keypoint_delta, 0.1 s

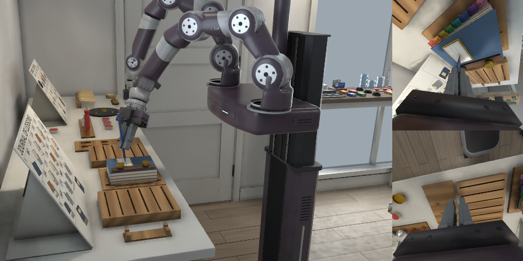R -228 435 1614, 0 100 0, 28 0 -96, 12. L -221 446 1310, -23 85 -47, 90 0 -44, 7. Base. Camera 1426, 1 28 96, 100 -3 0

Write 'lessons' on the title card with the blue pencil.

R500500500 L500499499493500503505500497
